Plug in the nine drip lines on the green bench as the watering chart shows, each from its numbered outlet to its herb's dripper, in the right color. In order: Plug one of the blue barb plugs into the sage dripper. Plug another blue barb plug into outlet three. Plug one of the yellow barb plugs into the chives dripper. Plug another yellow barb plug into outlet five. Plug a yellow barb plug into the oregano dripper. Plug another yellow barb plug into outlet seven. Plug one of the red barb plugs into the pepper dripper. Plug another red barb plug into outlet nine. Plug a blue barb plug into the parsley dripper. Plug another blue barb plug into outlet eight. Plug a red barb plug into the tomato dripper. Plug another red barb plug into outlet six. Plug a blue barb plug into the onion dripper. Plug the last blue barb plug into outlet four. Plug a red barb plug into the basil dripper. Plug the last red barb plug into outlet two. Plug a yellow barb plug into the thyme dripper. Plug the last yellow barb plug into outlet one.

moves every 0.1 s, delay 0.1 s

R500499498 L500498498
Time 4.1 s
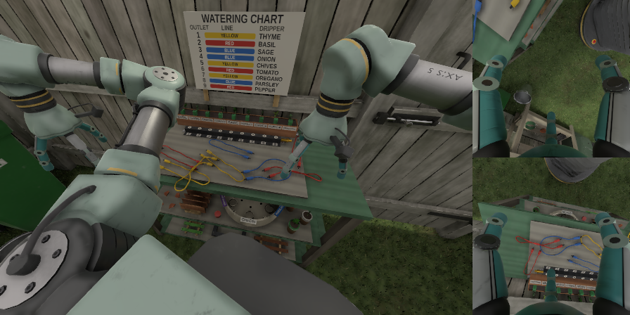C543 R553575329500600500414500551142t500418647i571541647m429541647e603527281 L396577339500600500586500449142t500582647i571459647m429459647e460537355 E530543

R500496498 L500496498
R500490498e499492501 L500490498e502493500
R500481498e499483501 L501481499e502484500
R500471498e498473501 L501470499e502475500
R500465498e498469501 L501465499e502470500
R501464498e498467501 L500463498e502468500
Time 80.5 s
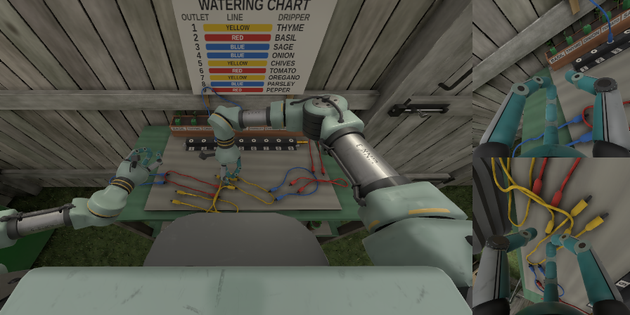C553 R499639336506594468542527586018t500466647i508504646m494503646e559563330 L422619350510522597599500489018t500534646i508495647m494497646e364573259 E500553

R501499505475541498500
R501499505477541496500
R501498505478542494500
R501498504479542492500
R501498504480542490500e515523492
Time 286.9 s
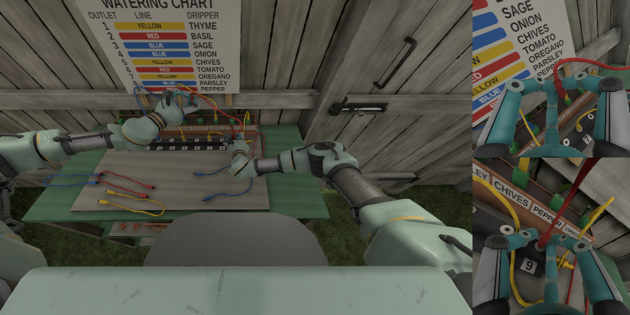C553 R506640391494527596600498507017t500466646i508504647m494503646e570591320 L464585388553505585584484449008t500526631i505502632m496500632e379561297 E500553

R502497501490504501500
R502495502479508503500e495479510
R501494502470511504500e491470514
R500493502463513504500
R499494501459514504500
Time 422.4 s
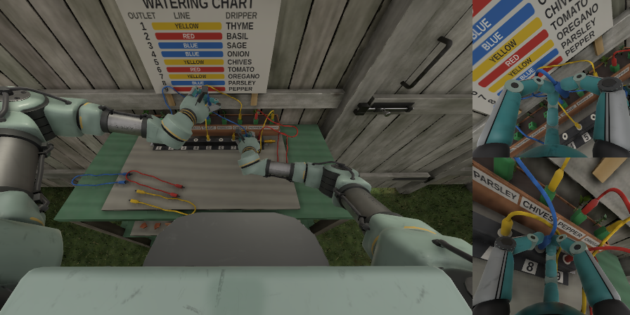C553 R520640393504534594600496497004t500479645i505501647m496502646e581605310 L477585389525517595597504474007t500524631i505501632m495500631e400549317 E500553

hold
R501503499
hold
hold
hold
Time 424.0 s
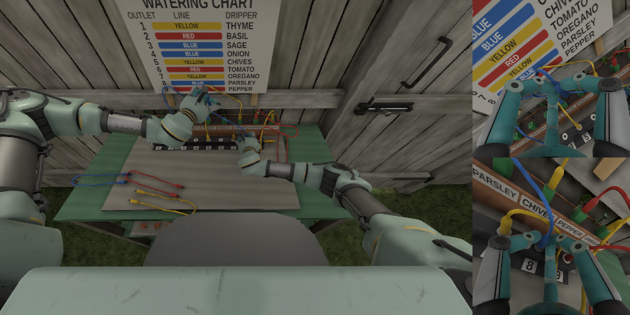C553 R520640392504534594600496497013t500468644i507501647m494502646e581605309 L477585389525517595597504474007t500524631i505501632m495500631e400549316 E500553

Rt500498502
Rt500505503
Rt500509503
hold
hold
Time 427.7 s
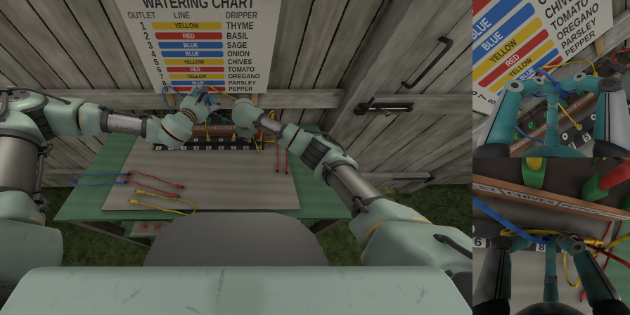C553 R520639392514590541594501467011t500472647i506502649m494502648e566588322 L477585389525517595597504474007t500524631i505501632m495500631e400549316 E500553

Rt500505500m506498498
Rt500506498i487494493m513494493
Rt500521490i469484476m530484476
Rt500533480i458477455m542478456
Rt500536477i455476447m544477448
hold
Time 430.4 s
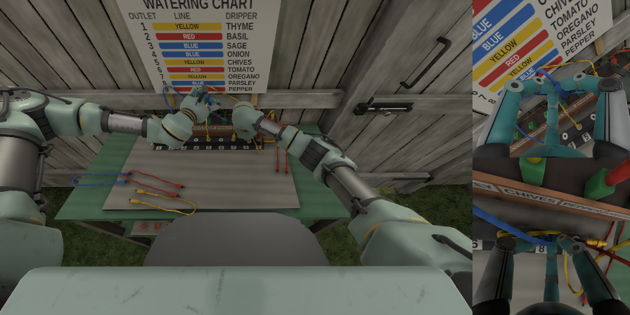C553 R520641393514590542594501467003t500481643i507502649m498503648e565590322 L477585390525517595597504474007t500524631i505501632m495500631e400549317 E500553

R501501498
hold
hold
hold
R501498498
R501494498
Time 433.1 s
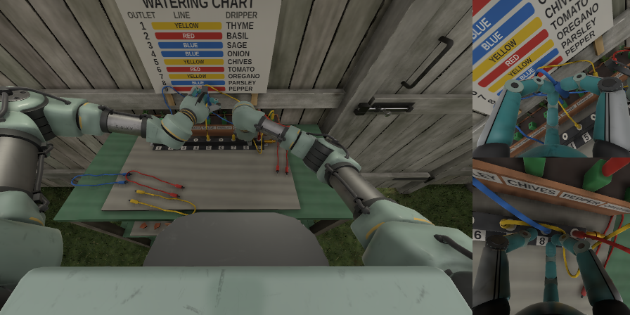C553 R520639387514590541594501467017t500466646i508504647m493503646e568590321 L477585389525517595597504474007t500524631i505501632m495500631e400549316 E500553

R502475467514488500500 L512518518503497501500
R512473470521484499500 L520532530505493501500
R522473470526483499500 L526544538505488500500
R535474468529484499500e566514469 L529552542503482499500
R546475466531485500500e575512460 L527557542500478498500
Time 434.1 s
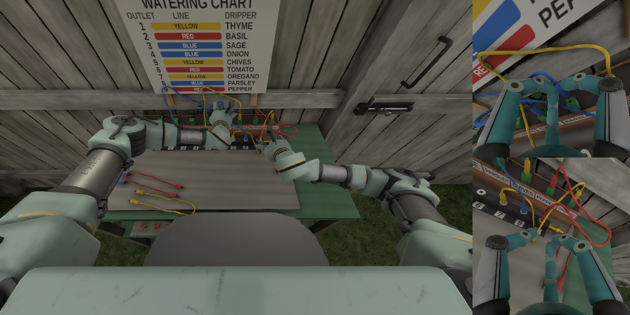C553 R543621363495550587600509501017t500466646i508504647m493503646e611595299 L488614412495516599600504504007t500524631i505501632m495500631e432574327 E500553

R569489469519496498500i499500500 L495513507
R571492470517497497500
R570494472516497495500 L497502501
R561497476513497495500
R548500481510497495500
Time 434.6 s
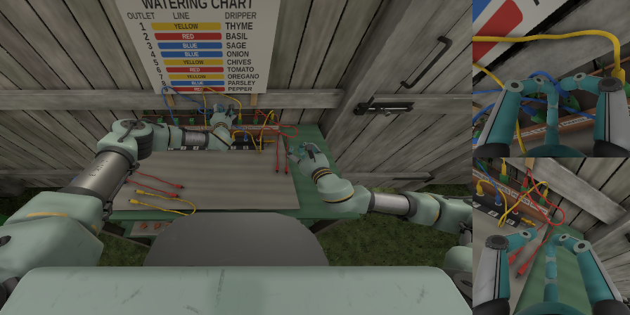C553 R570618353492529595600505507017t500466646i508504647m493503646e636584273 L487619415494516598600504505007t500524631i505501632m495500631e435576327 E500553

R530501487506498496500
hold
hold
hold
hold
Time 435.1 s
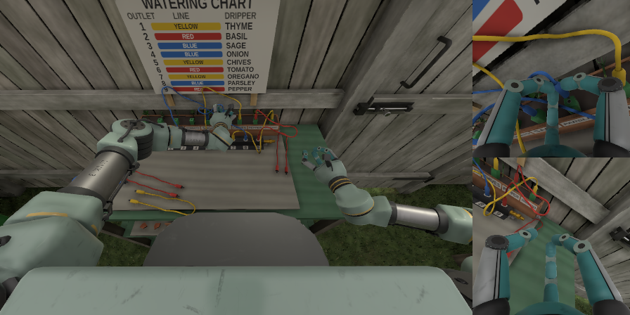C553 R580618349491523597600500509017t500466646i508504647m493503646e642577262 L487619416494517598600504505007t500524631i505501632m495500631e435576327 E500553

hold
hold
R499498499
R498498500 L497499499
hold
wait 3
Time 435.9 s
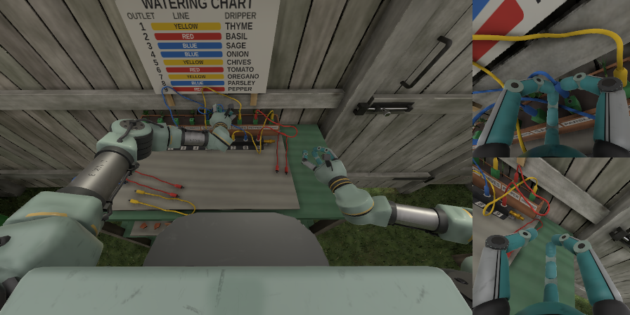C553 R580618349491523597600500509017t500466646i508504647m493503646e642577262 L487619416494517598600504505007t500524631i505501632m495500631e435576327 E500553

L498501497502500502500
L498504496503500503500
L497506497503500503500
L497506499
L498507500
L498507500
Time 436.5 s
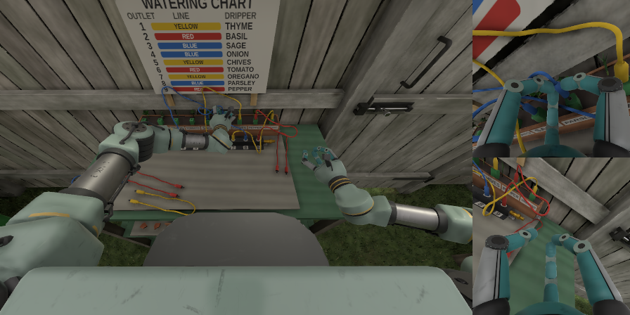C553 R580618349491523597600500509017t500466646i508504647m493503646e642577262 L486620415494514599600507505007t500524631i505501632m495500631e436578326 E500553

hold
hold
hold
hold
L499499499
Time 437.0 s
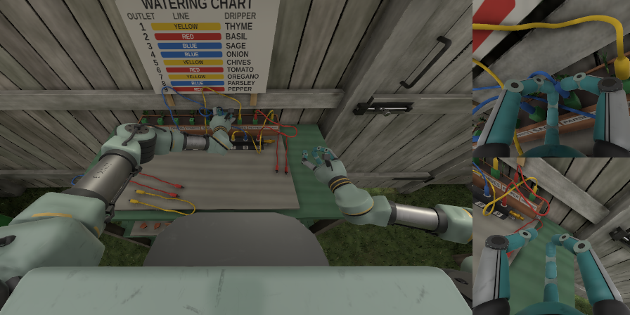C553 R580618349491523597600500509017t500466646i508504647m493503646e642577262 L486622416494513599600507505007t500524631i505501632m495500631e436579326 E500553

L499497499
hold
L499498499
L499500499
L499502498
L499503498
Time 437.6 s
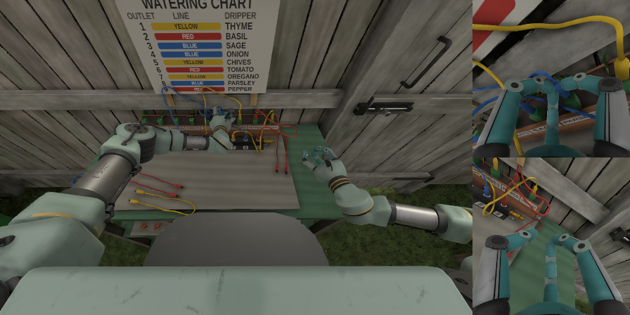C553 R580618349491523597600500509017t500466646i508504647m493503646e642577262 L486622415494514599600507505007t500524631i505501632m495500631e436579326 E500553

L499504499
hold
L499503499
hold
hold
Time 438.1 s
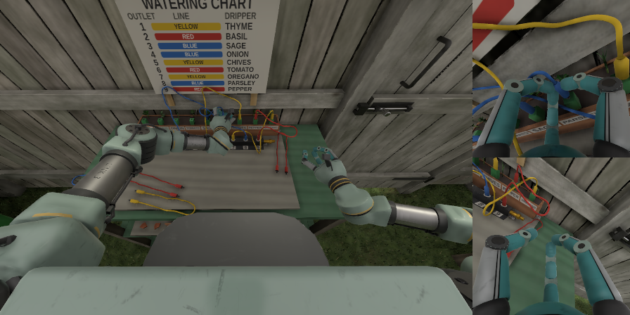C553 R580618349491523597600500509017t500466646i508504647m493503646e642577262 L486622416494513599600507506007t500524631i505501632m495500631e437580327 E500553

hold
L499503499
L499504498
hold
L498504498
L498504499
hold
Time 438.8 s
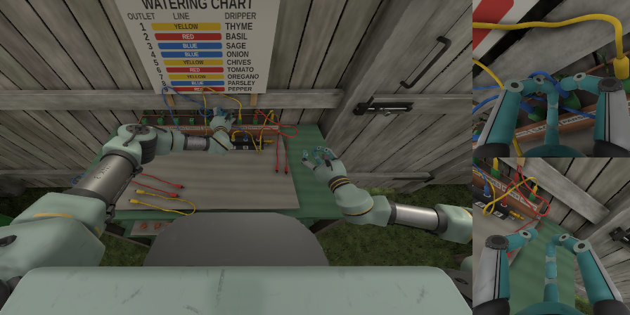C553 R580618349491523597600500509017t500466646i508504647m493503646e642577262 L486622416494513599600507506007t500524631i505501632m495500631e437580327 E500553

L499503499
hold
hold
hold
L499505498
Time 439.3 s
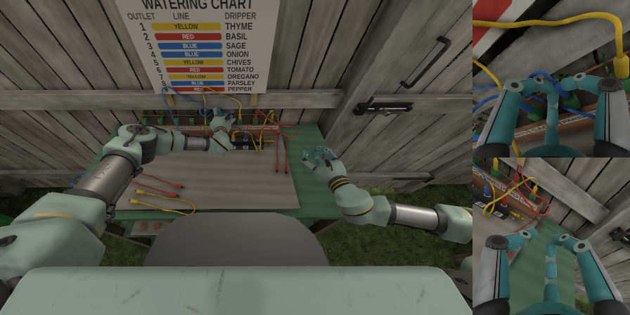C553 R580618349491523597600500509017t500466646i508504647m493503646e642577262 L486623416494513599600507505007t500524631i505501632m495500631e437580326 E500553

L499508498500501501500
L498510498
L498511498
L498512498500500500500
L498513498
hold
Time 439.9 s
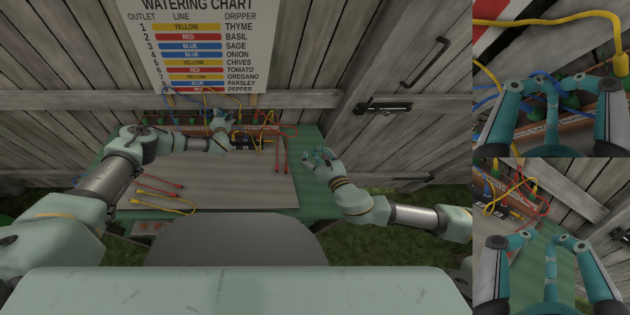C553 R580618350491522597600500509017t500466646i508504647m493503646e642577263 L486623416494512599600507505007t500524631i506501632m496501631e437581327 E500553

Lm523510475
Lt500487492
L498508499
hold
L498508498
L498507498t500487493
L498506498
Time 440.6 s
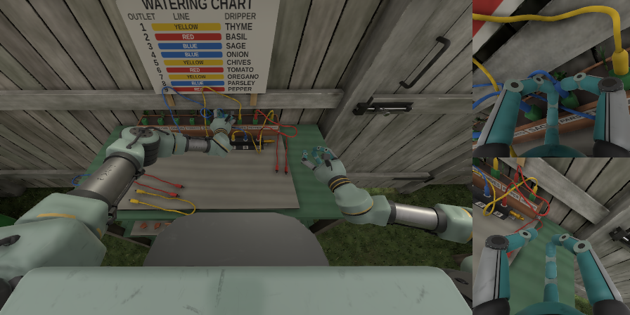C553 R580618350491522597600500509017t500466646i508504647m493503646e642577263 L486625416494512599600507505007t500524630i506501632m496501631e438582326 E500553

L498503498
L498501498
hold
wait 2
L498498498
L498495498
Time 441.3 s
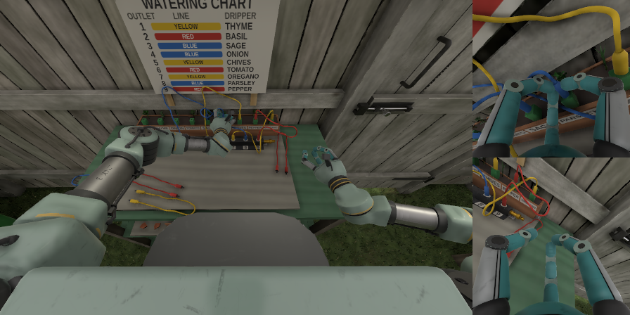C553 R580618349491523597600500509017t500466646i508504647m493503646e642577262 L486624416494512599600507505007t500524630i505501632m496501631e437581326 E500553

hold
L498495498
hold
hold
L498496498500500500500t500495503i490502500m510502500
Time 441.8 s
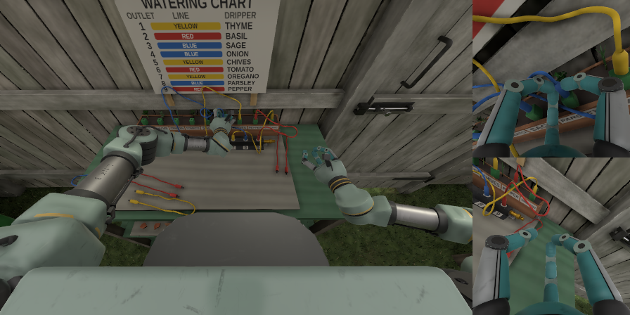C553 R580618349491523597600500509017t500466646i508504647m493503646e642577261 L486624415494513599600507505007t500524631i505501632m495501631e437581325 E500553

Lt500498509i492501501m509501501
L499496499i492501501m508501501
Lt500498505i494500502m506500502
L498498502t500497503i495499502m505500502
Li496499503m504499503
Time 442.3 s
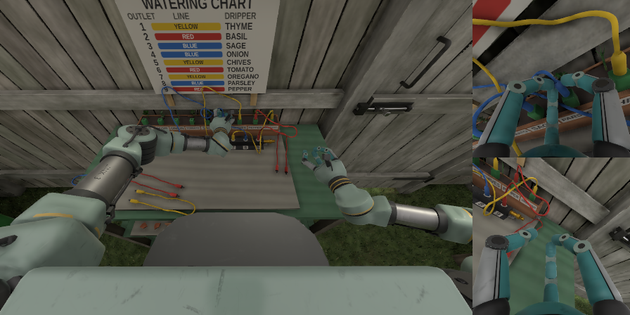C553 R580618349491522597600500509017t500466646i508504647m493503646e642577262 L486623415494513599600507505009t500526641i506500640m494499639e436580326 E500553

Li498498503m502499503
Lt500498500i500498504m501498504
Li500498503m501498502
Lt500499499
hold
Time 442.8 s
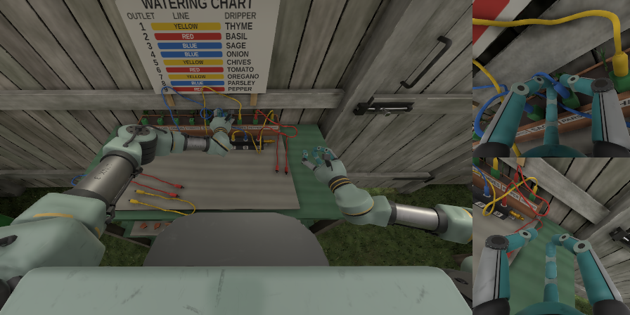C553 R580618349491523597600500509017t500466646i508504647m493503646e642577262 L486623415494513599600507505010t500524642i508497647m494497646e437580326 E500553

hold
Lt500502503
Lt500505503
Lt500506503
hold
Lt500504501
hold
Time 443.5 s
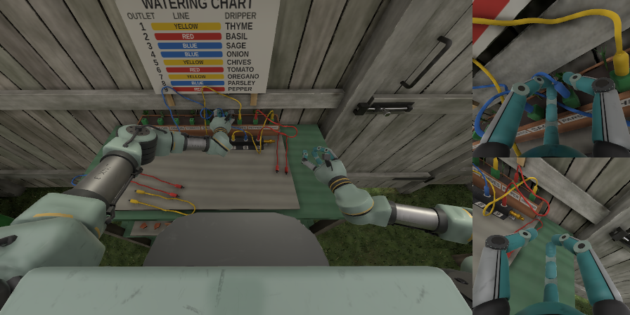C553 R580618349491523597600500509017t500466646i508504647m493503646e642577262 L486623415494513599600507505015t500531646i508497647m494497646e437580326 E500553

Lt500503501
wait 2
L499497488e497499500
L499496477e491500499
L502492463
L506488453
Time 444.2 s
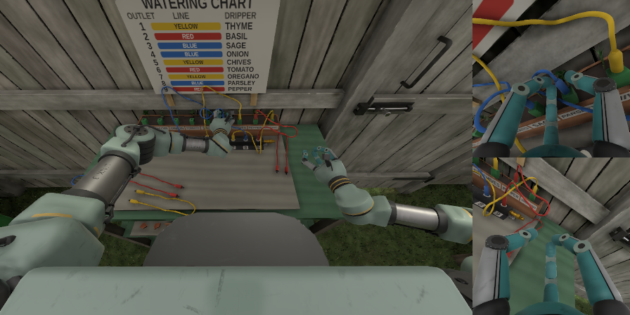C553 R580618349491523597600500509017t500466646i508504647m493503646e642577262 L486623412494513599600507505017t500533647i508497647m494497646e435580326 E500553

L511485445
L515485439
R499498499 L517485435
L518485432
L516486431
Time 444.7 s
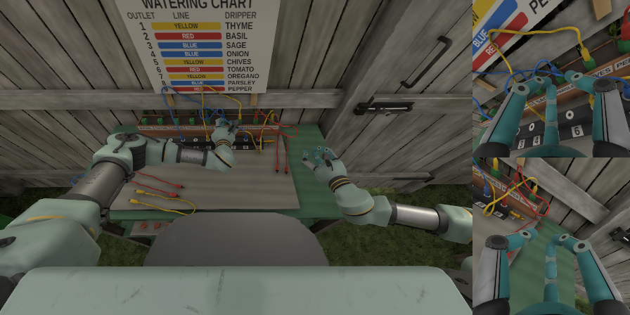C553 R580618349491523597600500509017t500466646i508504647m493503646e642577262 L491618391494514599600507505017t500533647i508496647m494497646e429584323 E500553

L515488431
L512491433
L509493436
L505495445
L503497457
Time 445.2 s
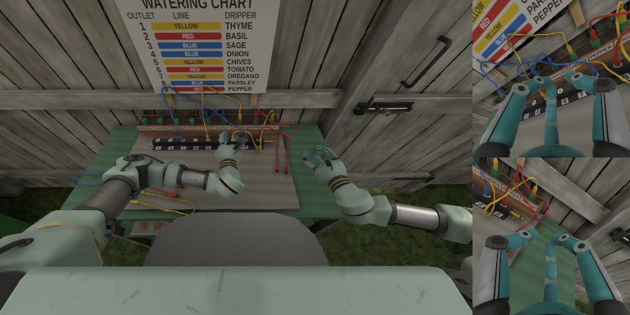C553 R580618349491523597600500509017t500466646i508504647m493503646e642577262 L496615365494514599600507505017t500533647i508496647m494497646e430599316 E500553

L501498473
hold
L499499494
hold
hold
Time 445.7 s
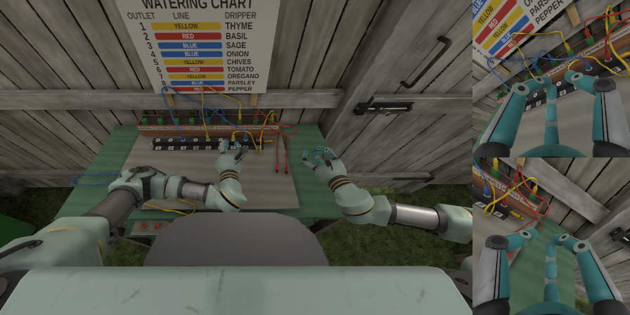C553 R580618349491523597600500509017t500466646i508504647m493503646e642577262 L497615357494513599600507505017t500533647i508496647m494497646e431607310 E500553

hold
B500494500
B500484500
B500471500
B500461500
B501451500
